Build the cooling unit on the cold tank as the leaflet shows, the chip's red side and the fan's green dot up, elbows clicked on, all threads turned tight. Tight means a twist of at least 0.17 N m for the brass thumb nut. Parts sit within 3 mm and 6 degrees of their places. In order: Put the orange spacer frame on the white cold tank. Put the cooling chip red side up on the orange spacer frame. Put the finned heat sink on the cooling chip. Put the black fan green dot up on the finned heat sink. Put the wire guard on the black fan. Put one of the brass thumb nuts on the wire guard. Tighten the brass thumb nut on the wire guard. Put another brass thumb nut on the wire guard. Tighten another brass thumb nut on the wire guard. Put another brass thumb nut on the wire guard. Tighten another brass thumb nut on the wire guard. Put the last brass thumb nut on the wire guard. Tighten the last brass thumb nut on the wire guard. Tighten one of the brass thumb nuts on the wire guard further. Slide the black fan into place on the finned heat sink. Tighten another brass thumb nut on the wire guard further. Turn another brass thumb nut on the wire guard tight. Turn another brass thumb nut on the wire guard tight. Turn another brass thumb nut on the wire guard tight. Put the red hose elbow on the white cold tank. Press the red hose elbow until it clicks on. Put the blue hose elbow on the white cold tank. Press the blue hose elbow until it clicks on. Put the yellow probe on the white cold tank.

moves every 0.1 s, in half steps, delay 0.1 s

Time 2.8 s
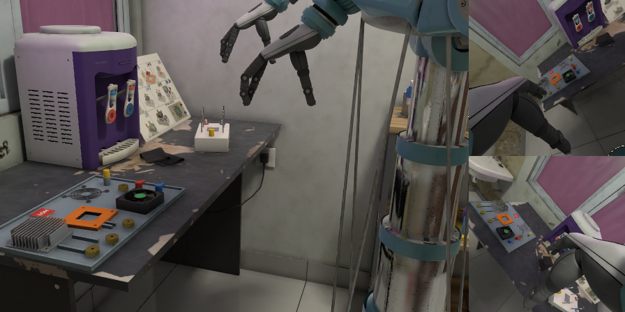C518 R510529545500600500400500509096t515488623i521606624m504606625e605481558 L522539465500600500600500491096t515512623i521394624m504394625e580495397

hold
R499500494500502500500 L494492483
R496498486500506500500 L486478455
R495496477500508500500 L478468427
R493494469500510500500 L475462410
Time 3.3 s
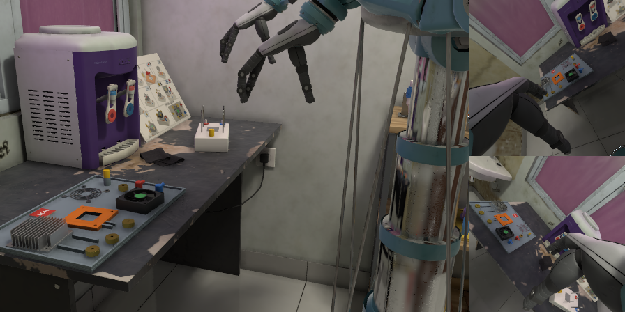C518 R509529543500600500401500512096t515488623i521606624m504606625e605482556 L520536459500600500600500491096t515512623i521394624m504394625e580495393

R491492466500512500500 L473460404e490488419
R489492460500516500500 L472460402
R489492455500518500500 L470462401
R486490450500518500500 L471462400
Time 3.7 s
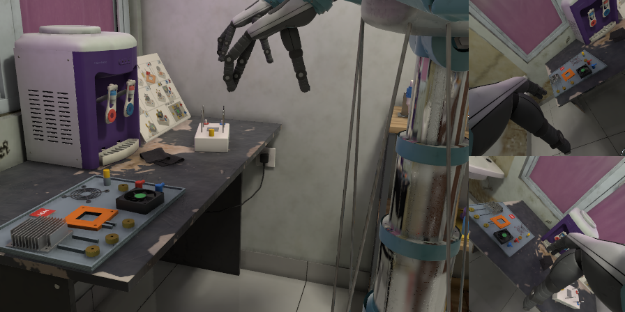C518 R507528535500600500403500522096t515488623i521606624m504606625e602487549 L515528438500600500600500490096t515512623i521394624m504394625e579493377

R486492450502518499500 L471464400
R487492452502518499500 L468466400e489458413
R489492455500516500500 L468466400
R490492457500516500500 L470466399
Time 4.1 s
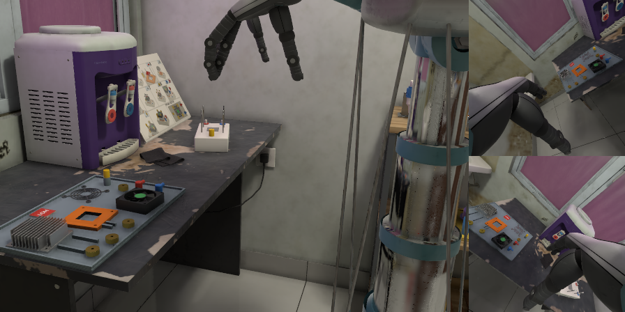C518 R504526525500600500406500535096t515488623i521606624m504606625e597492537 L508520416500600500600500490096t515512623i521394624m504394625e577486359

R490492461500514500500e478506469 L471470400
R491492466500512500500e475502487 L471472400
R492496472500512500500e476500496 L473476406
R493496474500510500500e478502495 L475480417
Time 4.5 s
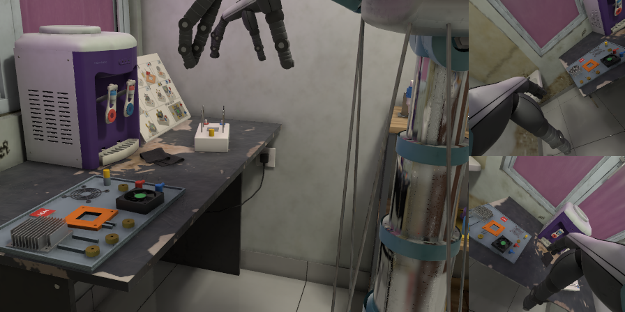C518 R502524517500600500410500545096t515488623i521606624m504606625e592494530 L502513395500600500600500490096t515512623i521394624m504394625e577472341

R494496475500508500500e480502494 L478482427
R496496479500508500500e482500494 L482484436
R496496486e489498497 L488490458
L494496483
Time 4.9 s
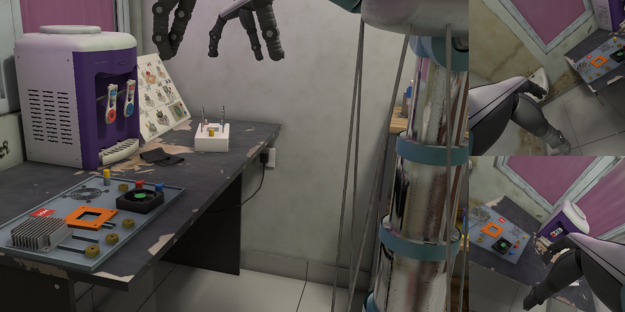C518 R501523512500600500414500550096t515488623i521606624m504606625e588494529 L498510380500600500600500490096t515512623i521394624m504394625e578458331

hold
hold
hold
R500504500 L500504500
